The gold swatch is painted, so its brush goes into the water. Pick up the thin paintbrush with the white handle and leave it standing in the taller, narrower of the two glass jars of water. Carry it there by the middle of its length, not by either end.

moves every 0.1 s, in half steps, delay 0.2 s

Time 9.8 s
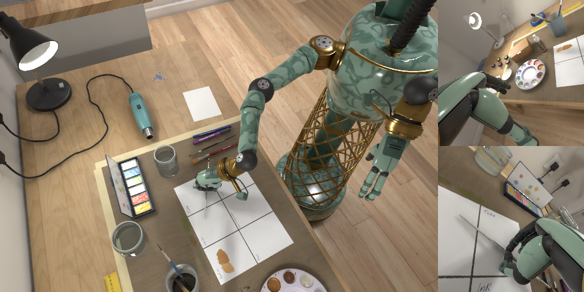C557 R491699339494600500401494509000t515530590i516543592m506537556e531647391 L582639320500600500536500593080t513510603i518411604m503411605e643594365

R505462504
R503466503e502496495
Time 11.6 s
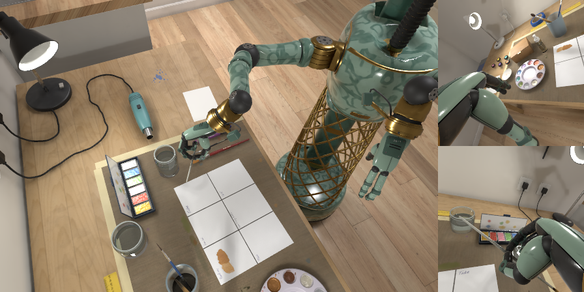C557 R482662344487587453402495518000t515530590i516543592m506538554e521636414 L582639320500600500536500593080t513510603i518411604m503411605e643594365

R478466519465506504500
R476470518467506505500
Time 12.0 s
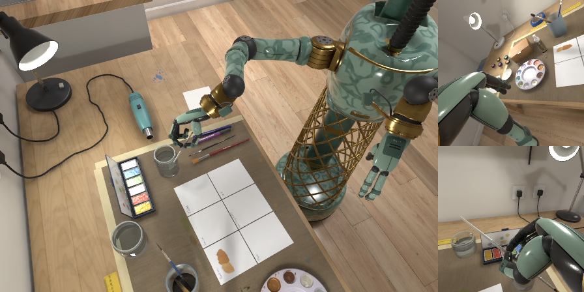C557 R476653347482571432403497523000t515530590i516543592m506538554e520637424 L582639320500600500536500593080t513510603i518411604m503411605e643594365

R475478517464504506500
R472482518464504506500
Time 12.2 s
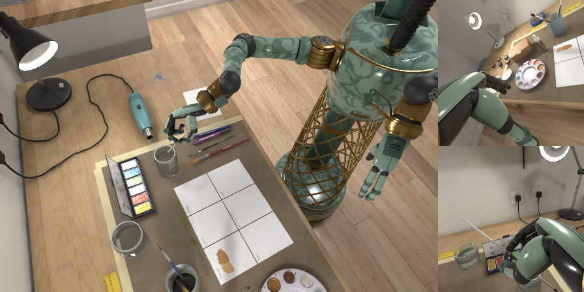C557 R473650348480562424403498524000t515530590i516543592m506538554e520638427 L582639320500600500536500593080t513510603i518411604m503411605e643594365

R472486518465504504500
R474490519467504505500
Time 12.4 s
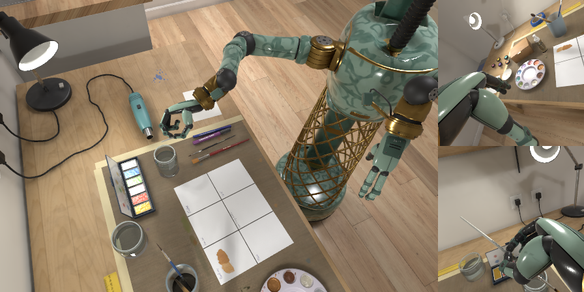C557 R470648350477550417403500526000t515531590i516543592m506538554e520639431 L582639320500600500536500593080t513510603i518411604m503411605e643594365

R477494516469504506500
R479498512474504504500
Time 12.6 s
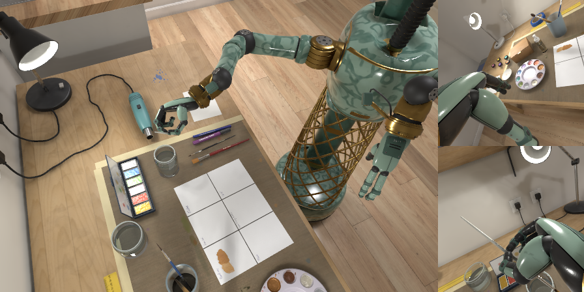C557 R466646352475536410404502528000t515531590i516543592m506538554e521640435 L582639320500600500536500593080t513510603i518411604m503411605e643594365

R483500512481504502500
R489502510486502502500
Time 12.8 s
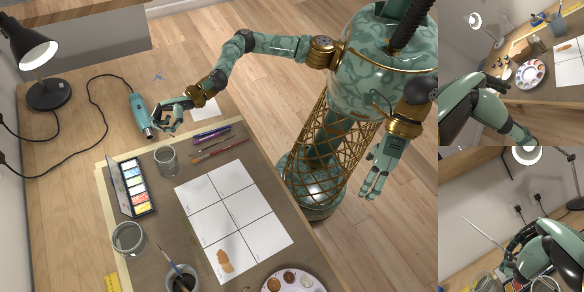C557 R464645353474528408404503528000t515531590i516543592m506538554e521640436 L582639320500600500536500593080t513510603i518411604m503411605e643594365

hold
hold
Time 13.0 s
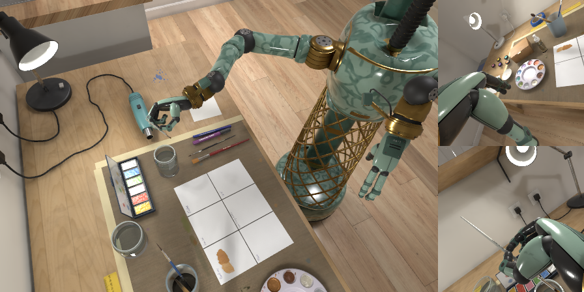C557 R461645354472522406404504529000t515531590i516543592m506538554e521640437 L582639320500600500536500593080t513510603i518411604m503411605e643594365

R504500502
hold
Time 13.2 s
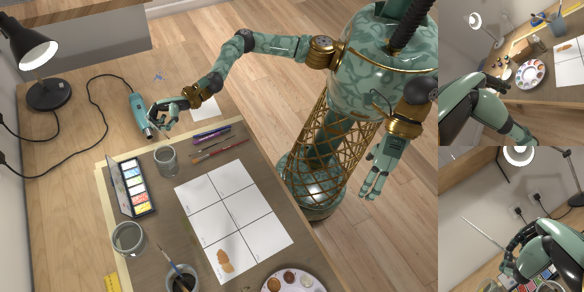C557 R461646354472520406404505529000t515531590i516543592m506538554e521641437 L582639320500600500536500593080t513510603i518411604m503411605e643594365

R503500499
R496512485495500502500
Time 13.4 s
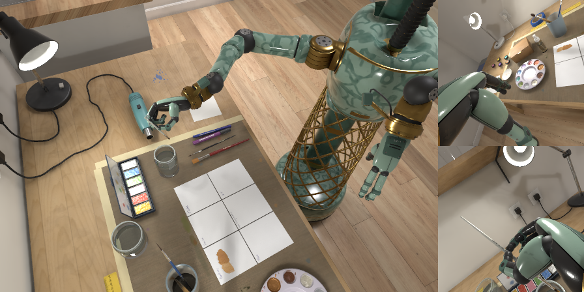C557 R461646354472520406404505529000t515531590i516543592m506538554e521641437 L582639320500600500536500593080t513510603i518411604m503411605e643594365

R491528472490500507500
R496548480490500508500
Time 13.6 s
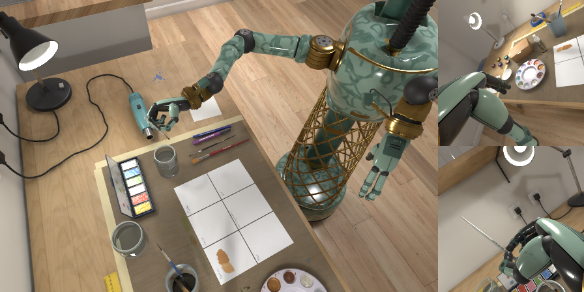C557 R460647353472518406404505529000t515531590i516543592m506538554e521641435 L582639320500600500536500593080t513510603i518411604m503411605e643594365

R502566496488500508500
R507574508489500506500
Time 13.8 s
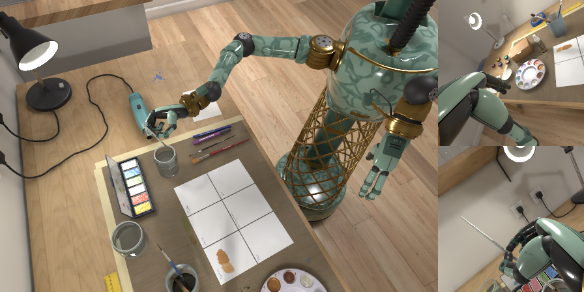C557 R459650350472515405404503529000t515531590i516543592m506538554e521642433 L582639320500600500536500593080t513510603i518411604m503411605e643594365

R511570514493500506500
R509560513497500503500
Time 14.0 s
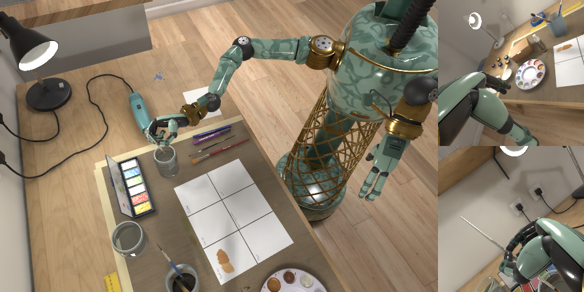C557 R459658350472510405404502529000t515531590i516543592m506538554e520644432 L582639320500600500536500593080t513510603i518411604m503411605e643594365

R508550512e502524490
R507538510
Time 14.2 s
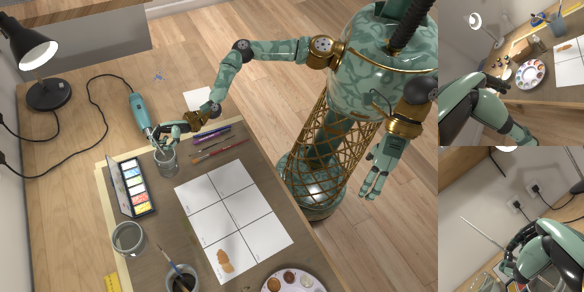C557 R460666351472508404404501529000t515531590i516543592m506538554e521646432 L582639320500600500536500593080t513510603i518411604m503411605e643594365

R506526507
R505510504
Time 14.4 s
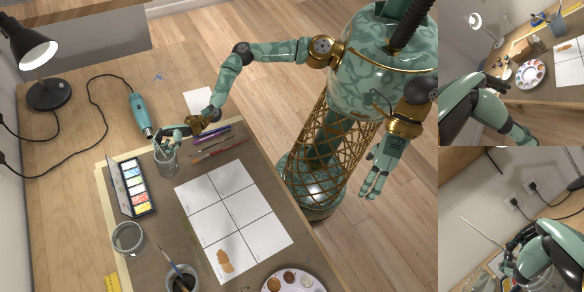C557 R461671353472507404404501529000t515531590i516543592m506538554e521648431 L582639320500600500536500593080t513510603i518411604m503411605e643594365

R503502503
hold
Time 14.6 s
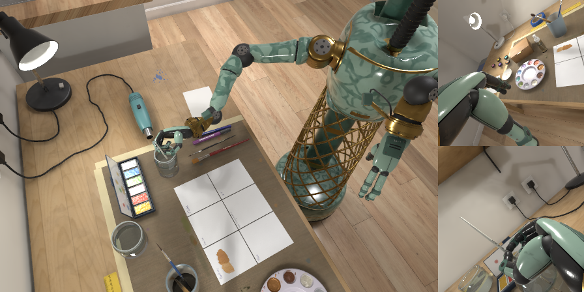C557 R461673353472507404404501529000t515531590i516543592m506538554e521649431 L582639320500600500536500593080t513510603i518411604m503411605e643594365

hold
hold
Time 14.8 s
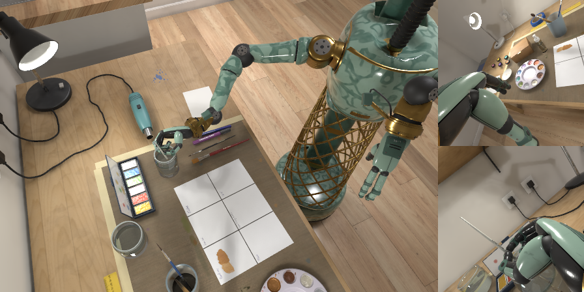C557 R461674353471507404404501529000t515531590i516543592m506538554e521649431 L582639320500600500536500593080t513510603i518411604m503411605e643594365

hold
hold
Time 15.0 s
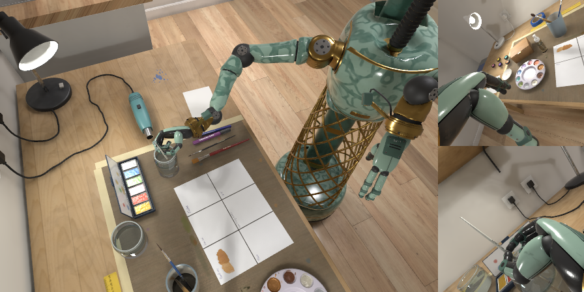C557 R461674353471508404404501529000t515531590i516543592m506538554e521649431 L582639320500600500536500593080t513510603i518411604m503411605e643594365

R503496499
hold
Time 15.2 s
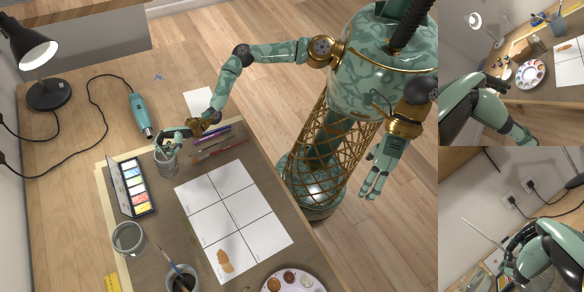C557 R461674353471508404404501529000t515531590i516543592m506538554e521649431 L582639320500600500536500593080t513510603i518411604m503411605e643594365

hold
hold
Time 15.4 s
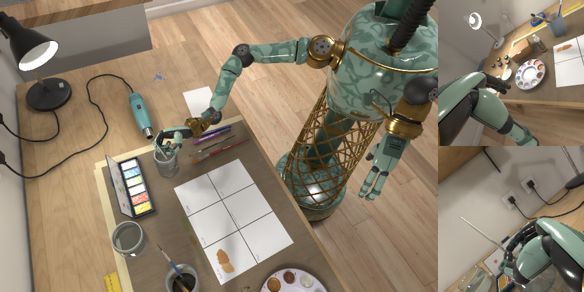C557 R460673353471508404404501529000t515531590i516543592m506538554e521649431 L582639320500600500536500593080t513510603i518411604m503411605e643594365

Rt500502500i500498499
Rt500500501i500499500
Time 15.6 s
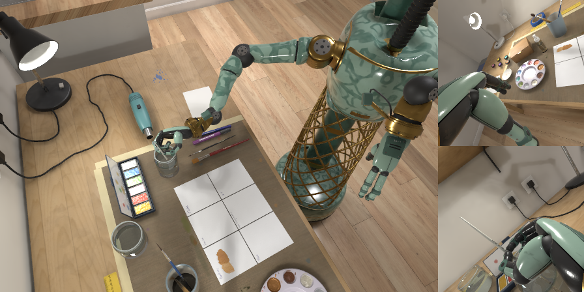C557 R460673353471508404404501529000t515531590i516543592m506538554e521649430 L582639320500600500536500593080t513510603i518411604m503411605e643594365

Rt500498500i500502500
Rt500497500i500503500
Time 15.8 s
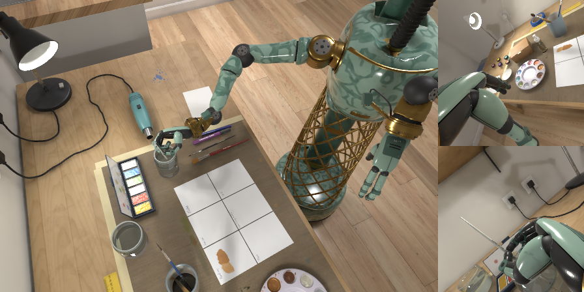C557 R460673353471508404404501529000t515531590i516543592m506538554e521649430 L582639320500600500536500593080t513510603i518411604m503411605e643594365

Rt500495499i500505500
Rt500494501i499509500m500499503
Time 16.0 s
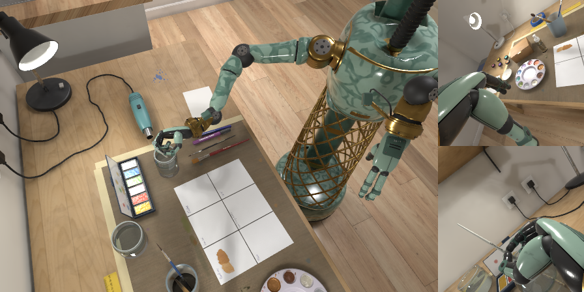C557 R460673353471508404404501529000t515530590i516544592m506538554e521649430 L582639320500600500536500593080t513510603i518411604m503411605e643594365

Rt500497500m500500505
Rm500500505
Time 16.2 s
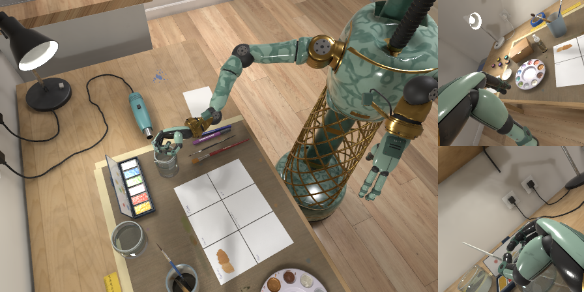C557 R460673353471508404404501529003t515527590i516547592m506538554e521649430 L582639320500600500536500593080t513510603i518411604m503411605e643594365

Rm500500505
Rm500499504
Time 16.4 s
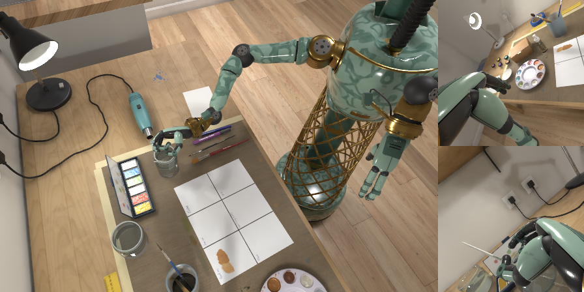C557 R460673353471508404404501529007t515525590i515553592m506537558e521649430 L582639320500600500536500593080t513510603i518411604m503411605e643594365

R508494512t500496500i499504499
R513484530
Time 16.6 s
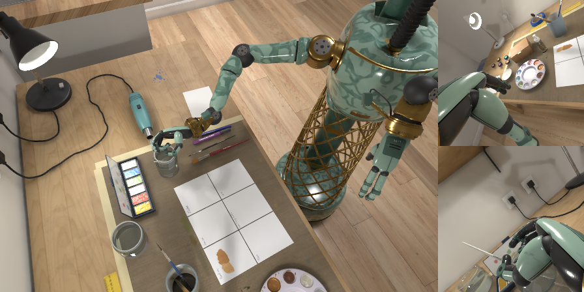C557 R460673353471508404404501529007t515525590i515553592m506537560e521649430 L582639320500600500536500593080t513510603i518411604m503411605e643594365

R518470552t499493502i499506500
R523458570t499495500
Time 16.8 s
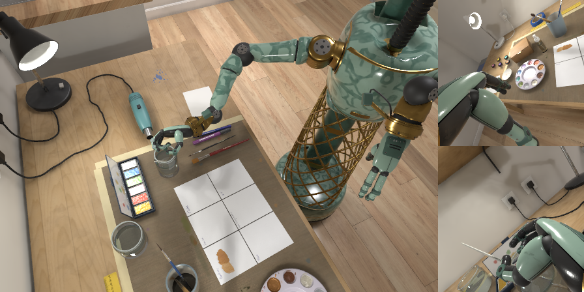C557 R461672356471508405404501529011t514523590i515556591m506536562e521648434 L582639320500600500536500593080t513510603i518411604m503411605e643594365

R525450575t499494500i499507500
R525446575499498502500
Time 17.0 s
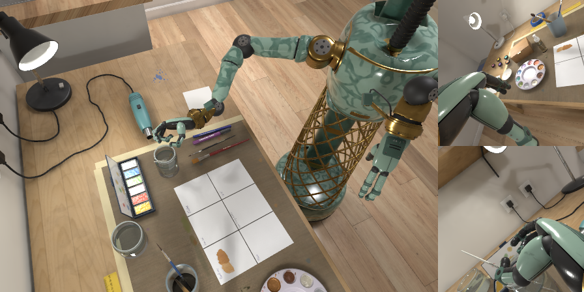C557 R463669361471508405404501529015t514520591i514558591m506536562e521646437 L582639320500600500536500593080t513510603i518411604m503411605e643594365

R522452563t499494500i499507500
R519464546t499495500
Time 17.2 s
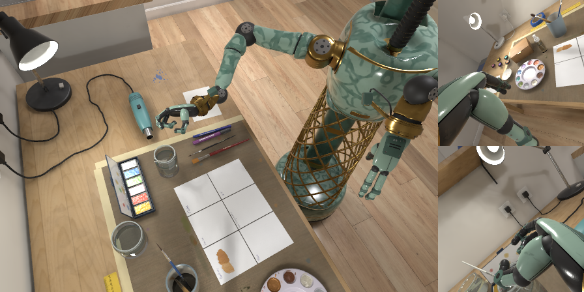C557 R466662371471508404404501529021t513516591i514563591m506536562e525638449 L582639320500600500536500593080t513510603i518411604m503411605e643594365

R512478527
R506490511t500498500
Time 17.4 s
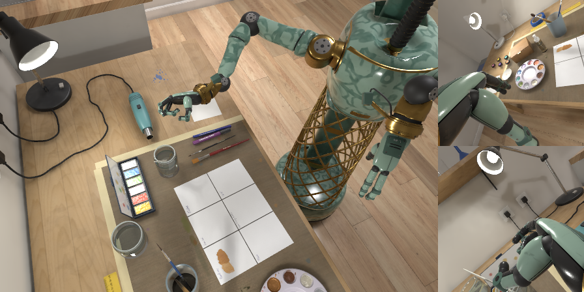C557 R468658377472507404404501528026t513513591i513567592m506536562e528635454 L582639320500600500536500593080t513510603i518411604m503411605e643594365

hold
hold
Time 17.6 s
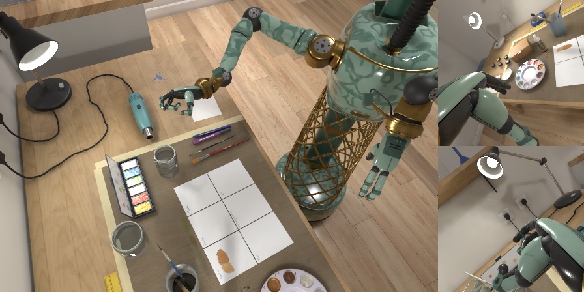C557 R468657378472507404404501528028t513511591i513567592m506536562e529635455 L582639320500600500536500593080t513510603i518411604m503411605e643594365

hold
hold
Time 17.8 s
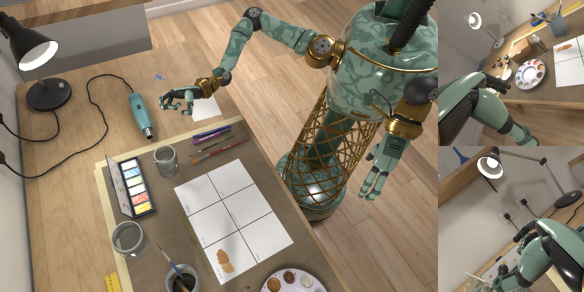C557 R468657378472507404404501528028t513511591i513568592m506536562e529634456 L582639320500600500536500593080t513510603i518411604m503411605e643594365

hold
hold
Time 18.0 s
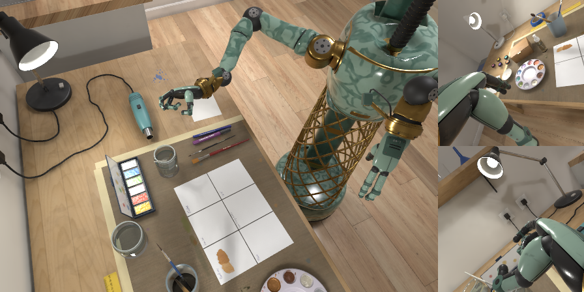C557 R468657378472507404404501528028t513511591i513568592m506536562e529635456 L582639320500600500536500593080t513510603i518411604m503411605e643594365

hold
hold
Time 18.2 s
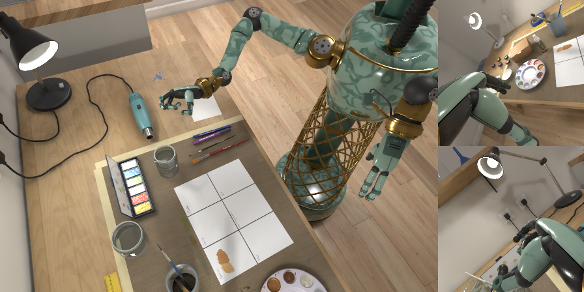C557 R468657378472507404404501528028t513511591i513568592m506536562e529634456 L582639320500600500536500593080t513510603i518411604m503411605e643594365

hold
hold
